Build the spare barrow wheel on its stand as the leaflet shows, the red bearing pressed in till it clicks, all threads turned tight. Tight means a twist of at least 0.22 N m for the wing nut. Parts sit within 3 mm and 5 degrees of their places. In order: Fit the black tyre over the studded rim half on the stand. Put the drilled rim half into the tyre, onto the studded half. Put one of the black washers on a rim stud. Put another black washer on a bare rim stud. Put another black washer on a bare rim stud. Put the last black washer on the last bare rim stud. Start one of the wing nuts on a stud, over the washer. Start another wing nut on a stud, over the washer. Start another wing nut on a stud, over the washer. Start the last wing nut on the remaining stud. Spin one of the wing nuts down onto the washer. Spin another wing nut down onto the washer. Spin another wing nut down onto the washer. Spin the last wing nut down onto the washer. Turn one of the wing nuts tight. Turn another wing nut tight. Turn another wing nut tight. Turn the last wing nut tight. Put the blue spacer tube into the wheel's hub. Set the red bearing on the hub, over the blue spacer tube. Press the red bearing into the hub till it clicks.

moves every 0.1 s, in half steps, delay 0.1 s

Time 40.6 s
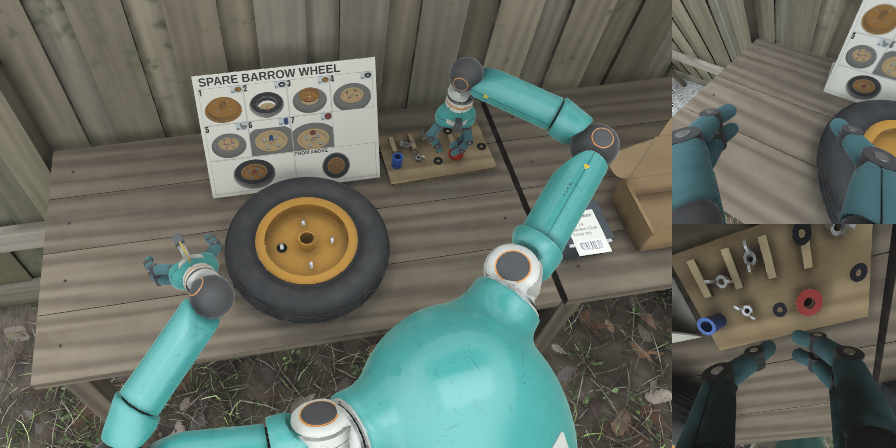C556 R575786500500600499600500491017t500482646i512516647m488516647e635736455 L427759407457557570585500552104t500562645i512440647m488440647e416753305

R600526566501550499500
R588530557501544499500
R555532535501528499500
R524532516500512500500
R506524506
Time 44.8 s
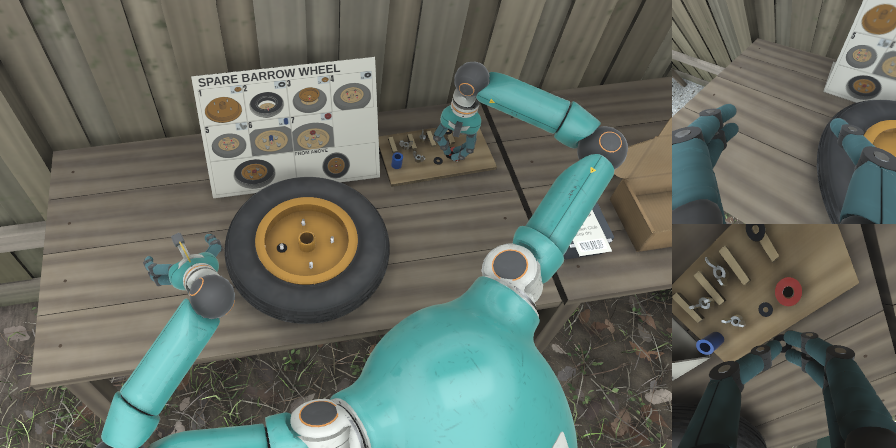C556 R567784488500600501596500472002t500489646i512508647m488509646e633736456 L427759407457557570585500552104t500562645i512440647m488440647e416753305

R401476412497484500500
R398476412499482501500
R401482412499482501500
R401484412499484501500e410490537
R400488411499484501500e397486533
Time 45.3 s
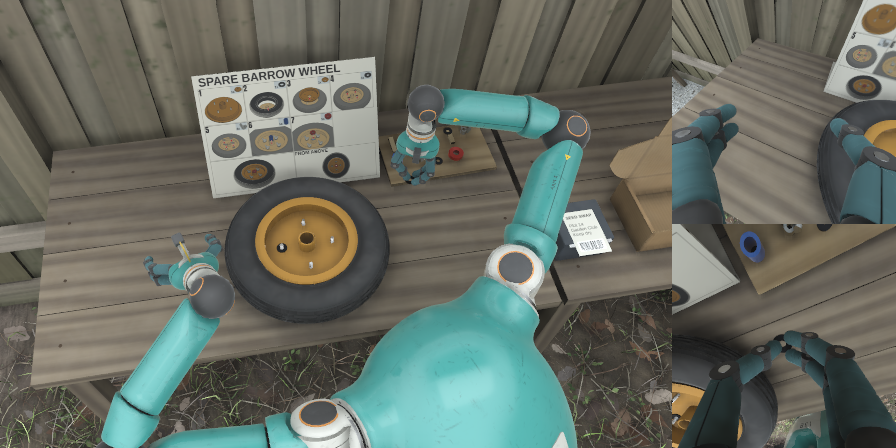C556 R540778464500600500599500487002t500489646i512508647m488509646e613734466 L427759407457557570585500552104t500562645i512440647m488440647e416753306

R398492412500484500500e388486527
R400496414500482500500e381490520
R401500412499482501500e378490509
R400500411499484501500e377490499
R400502411499484501500e373490486
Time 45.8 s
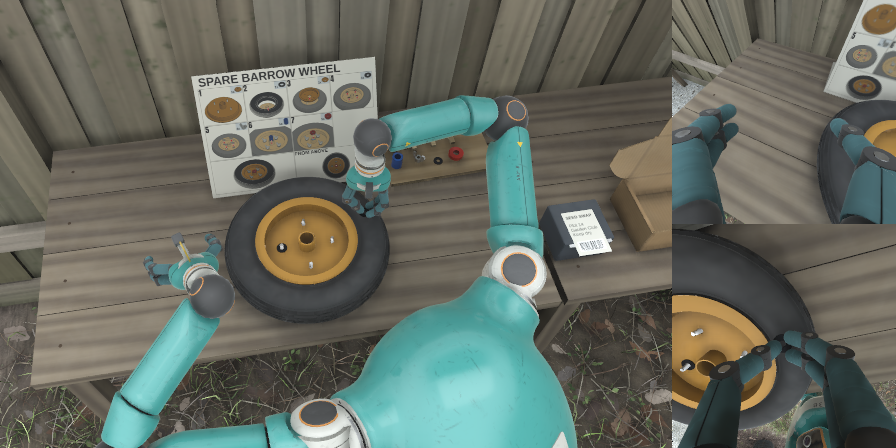C556 R513777440500600500600500503002t500489646i512508647m488509646e580731470 L427759407457557570585500552104t500562645i512440647m488440647e416753306

R401502412499482501500e377492476
R408502419500484500500e385494468
R419504428500486500500e401496463
R443506449499490501500
R467510470499494501500
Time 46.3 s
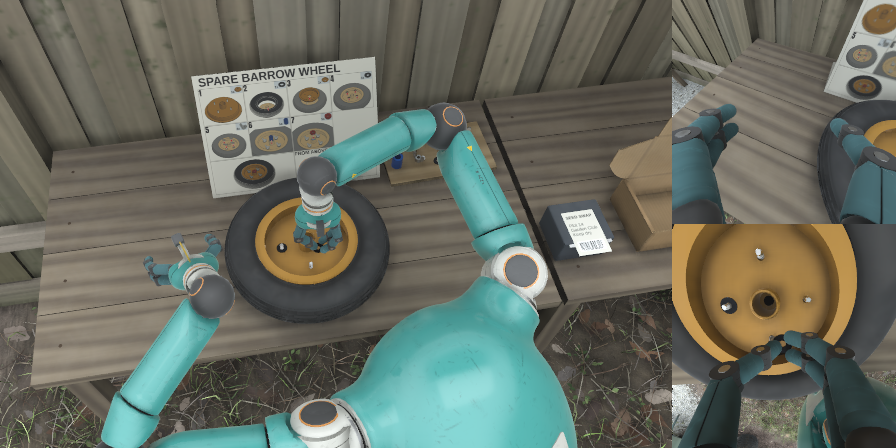C556 R491778420501600500599499517002t500489646i512508647m488509646e552729462 L426759406457557570585500552104t500562645i512440647m488440647e416753306

R486510489
R494510497
R500506500
hold
hold
